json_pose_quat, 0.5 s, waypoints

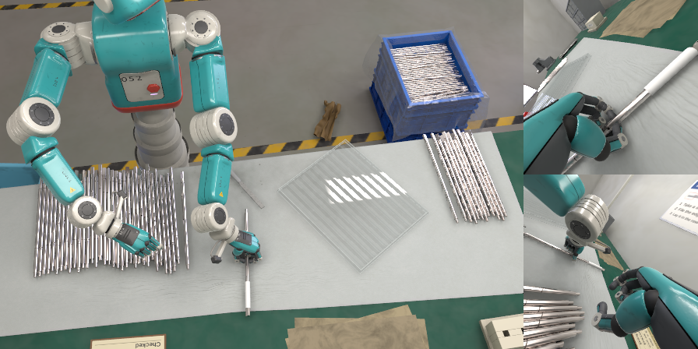R 473 -2 94, 2 42 -91, 61 71 35, 11, tips 11 16 72, 11 46 73, 4 29 50, -7 26 44, -14 26 39. L 498 194 0, 23 -2 -97, -12 -99 0, 2, tips 12 -21 72, 13 -36 72, 4 -29 48, -6 -27 42, -14 -26 38. Camera 1006 122 1181, -53 10 -84, 15 99 2
{"right": {"position": [0.473, -0.002, 0.094], "rotation": [0.059, -0.320, -0.922, -0.208], "gripper": 0.011, "thumb": [0.011, 0.016, 0.072], "index": [0.011, 0.046, 0.073], "middle": [0.004, 0.029, 0.050], "ring": [-0.007, 0.026, 0.044], "little": [-0.014, 0.026, 0.039]}, "left": {"position": [0.498, 0.194, 0.000], "rotation": [0.005, 0.992, -0.059, 0.114], "gripper": 0.002, "thumb": [0.012, -0.021, 0.072], "index": [0.013, -0.036, 0.072], "middle": [0.004, -0.029, 0.048], "ring": [-0.006, -0.027, 0.042], "little": [-0.014, -0.026, 0.038]}}

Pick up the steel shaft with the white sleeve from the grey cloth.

{"right": {"index": [0.011, 0.045, 0.073], "middle": [0.004, 0.028, 0.049]}, "left": {"position": [0.498, 0.194, 0.011], "gripper": 0.000, "thumb": [0.013, -0.028, 0.069], "index": [0.014, -0.029, 0.069], "middle": [0.004, -0.029, 0.044], "ring": [-0.006, -0.026, 0.039], "little": [-0.014, -0.026, 0.036]}}
